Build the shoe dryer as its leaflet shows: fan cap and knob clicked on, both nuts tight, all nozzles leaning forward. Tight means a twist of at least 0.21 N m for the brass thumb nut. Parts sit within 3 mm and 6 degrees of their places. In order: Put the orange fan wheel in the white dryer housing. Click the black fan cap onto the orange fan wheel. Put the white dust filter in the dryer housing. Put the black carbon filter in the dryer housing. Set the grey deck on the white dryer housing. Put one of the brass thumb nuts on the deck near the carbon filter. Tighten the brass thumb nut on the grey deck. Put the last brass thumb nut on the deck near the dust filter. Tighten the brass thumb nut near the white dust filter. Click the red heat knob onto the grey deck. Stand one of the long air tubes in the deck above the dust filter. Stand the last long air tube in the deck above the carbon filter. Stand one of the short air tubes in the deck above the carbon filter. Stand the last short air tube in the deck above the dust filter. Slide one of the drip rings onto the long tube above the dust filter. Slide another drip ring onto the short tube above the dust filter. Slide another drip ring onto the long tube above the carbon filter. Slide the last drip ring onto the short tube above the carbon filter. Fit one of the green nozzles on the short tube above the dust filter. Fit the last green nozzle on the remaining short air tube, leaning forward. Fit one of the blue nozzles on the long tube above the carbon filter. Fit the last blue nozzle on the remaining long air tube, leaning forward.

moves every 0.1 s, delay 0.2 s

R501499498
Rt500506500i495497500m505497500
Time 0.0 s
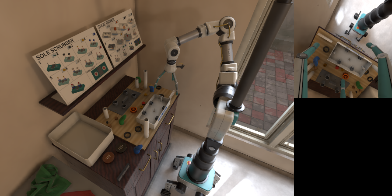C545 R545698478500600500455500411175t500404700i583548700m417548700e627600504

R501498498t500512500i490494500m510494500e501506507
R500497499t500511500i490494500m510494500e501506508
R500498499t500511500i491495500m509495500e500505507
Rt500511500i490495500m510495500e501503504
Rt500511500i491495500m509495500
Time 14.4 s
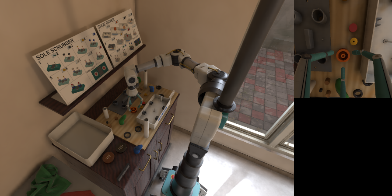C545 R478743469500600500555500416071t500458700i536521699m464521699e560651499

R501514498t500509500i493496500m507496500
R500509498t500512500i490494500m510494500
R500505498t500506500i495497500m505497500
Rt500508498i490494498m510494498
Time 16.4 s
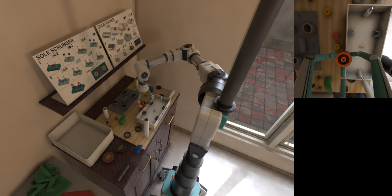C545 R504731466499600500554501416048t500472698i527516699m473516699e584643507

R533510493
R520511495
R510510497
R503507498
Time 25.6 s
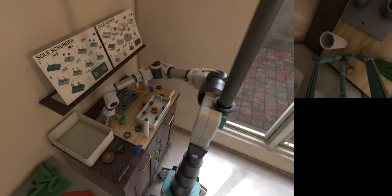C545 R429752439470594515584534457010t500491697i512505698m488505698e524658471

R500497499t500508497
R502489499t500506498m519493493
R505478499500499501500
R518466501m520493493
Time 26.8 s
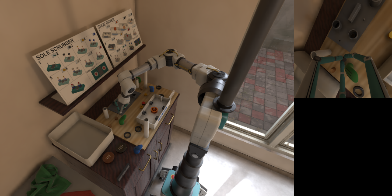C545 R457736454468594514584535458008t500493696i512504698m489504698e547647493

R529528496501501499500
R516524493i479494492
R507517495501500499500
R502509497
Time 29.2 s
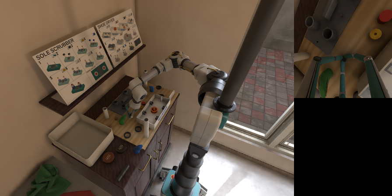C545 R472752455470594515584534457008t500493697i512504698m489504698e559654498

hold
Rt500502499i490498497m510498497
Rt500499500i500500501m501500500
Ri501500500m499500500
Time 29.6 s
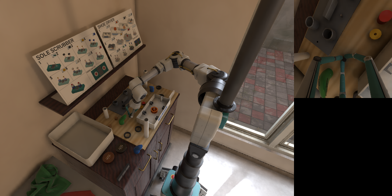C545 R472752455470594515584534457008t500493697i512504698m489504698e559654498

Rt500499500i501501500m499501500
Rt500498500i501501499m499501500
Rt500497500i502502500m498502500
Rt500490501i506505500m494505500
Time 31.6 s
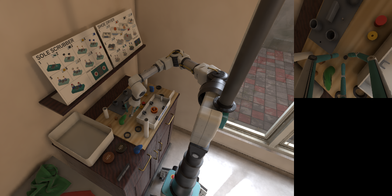C545 R473743456475596513586528457026t500480699i516510699m483510698e558649498

R498505499491500484500t500496502i507504503m494504503
R499512499494500489500i504502501
R501514499
R501510498
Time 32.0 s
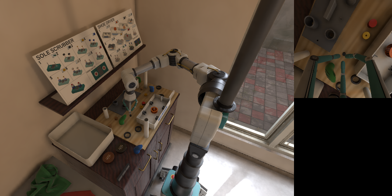C545 R473740455495600503589506455020t500482699i514508698m486508698e553649496

R501505498
R500501498500500500500
hold
R501499499
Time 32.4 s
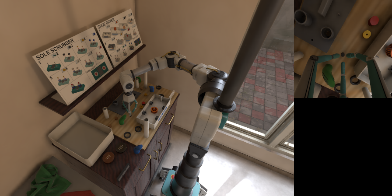C545 R474744455500600500589500455027t500480700i517510699m483510700e551652494

hold
R501500499
R500502500
R499504501
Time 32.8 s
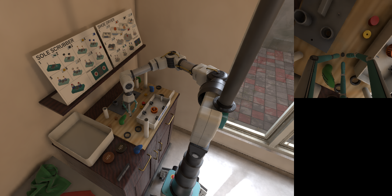C545 R474745455500600500589500455027t500480700i517510699m483510700e551652494

R499505500
R500506500
R501506499
R501506499
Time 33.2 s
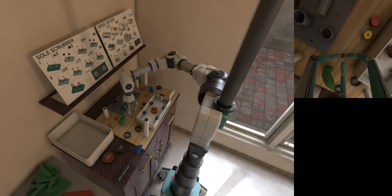C545 R473746455500600500589500455027t500480700i517510699m483510700e551653494

R500505498
R500505498
R500505498
R501506499
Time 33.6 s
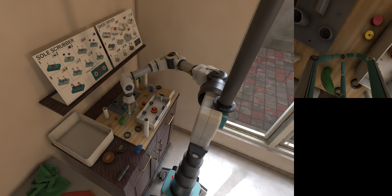C545 R473749455500600500589500455027t500480700i517510699m483510700e551654494

R501506499
R501506499
R500506498
R500506498
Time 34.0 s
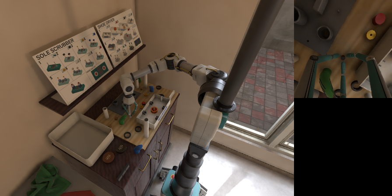C545 R473751455500600500589500455027t500480700i517510699m483510700e550655494

R501506499
R501499499m499500500
hold
hold
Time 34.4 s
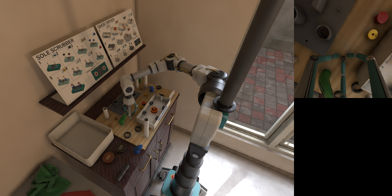C545 R473753455499600500589500455027t500480699i518510699m484510699e550656493

hold
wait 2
Rt500503500i498499500m502498500
Rt500505500i496498500m504498500
Rt500505500m504498500
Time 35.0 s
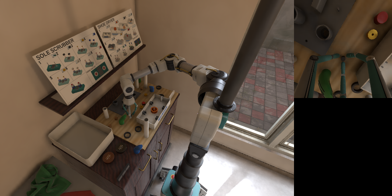C545 R473753455500600500589500455026t500480700i517509699m483510699e550656493

Rt500505500i496498500m504498500
Rt500505500i496498500m504498500
R501499499t500506499m504498500
Ri496498500m504497500
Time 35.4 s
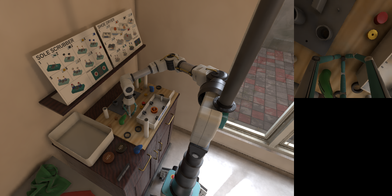C545 R473753455500600500589500455014t500486700i512507699m489507699e550656493

Ri496498498m504497498
Rt500507497i490494496m509494496
Rt500508497i490494495m511494495
Ri490494496
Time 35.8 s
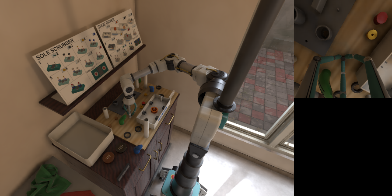C545 R473753455500600500589500455012t500488699i511506699m489506699e550656493

hold
hold
hold
R501489498
R504478499
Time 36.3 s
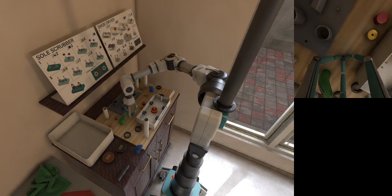C545 R473753455500600500589500455011t500489699i511506699m490506699e550656493

R514466502
R528460505
R543459508
R554464510
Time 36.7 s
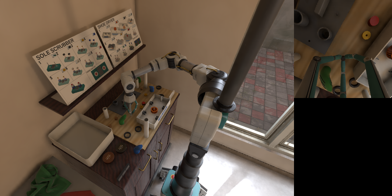C545 R476745456499600500589500455011t500489699i511506699m490506699e552653495

R562474510500500499500
R565483509
R564492507
R559498506
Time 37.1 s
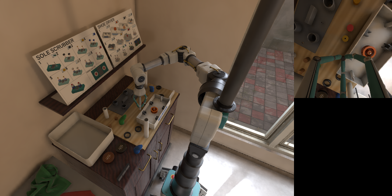C545 R496733460499600500589501455011t500489699i511506699m490506699e569647503

R549504504e548496506
R538508502e537498503
R523510501e522499501
R511511500
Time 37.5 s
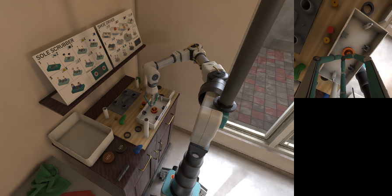C545 R516733463499600500589501455011t500489699i511506699m490506699e590645507

R503507499
R501504499
hold
hold
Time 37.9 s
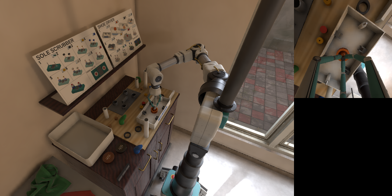C545 R520737463500600500589500455011t500489699i511506699m490506699e595645507

R500499498
hold
Rt500507498i490495496m511495496
hold
R500501499
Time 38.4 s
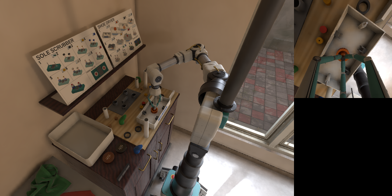C545 R520737463500600500589500455011t500489699i511506699m490506699e594645507

R500503499
R500505499
R501505499
R501505499
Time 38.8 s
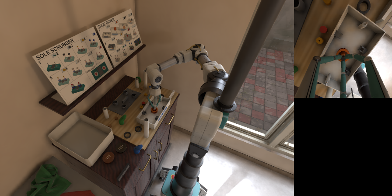C545 R520738463500600500589500455011t500489699i511506699m490507699e594646507

R500505498
R500505498
R500505498
R500505499
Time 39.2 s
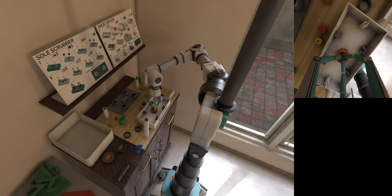C545 R520740463500600500589500455011t500489699i511506699m490507699e594646507

R501504499
R501503499
R500499499
hold
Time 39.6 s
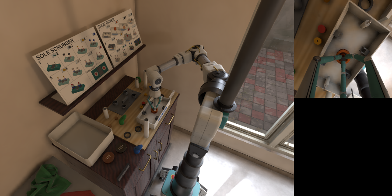C545 R520742463500600500589500455011t500489699i511506699m491507699e594647507

hold
hold
hold
hold
R501502498
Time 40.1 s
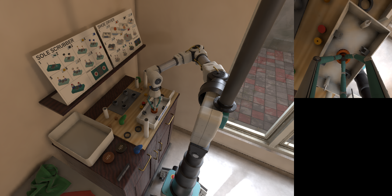C545 R520742463500600500589500455011t500489699i511506699m491507699e594647507

R501505498t500510496i483492494m516490493
R501507499t500514495i479490492m520488491
R501507499i479490491
Ri479489491
hold
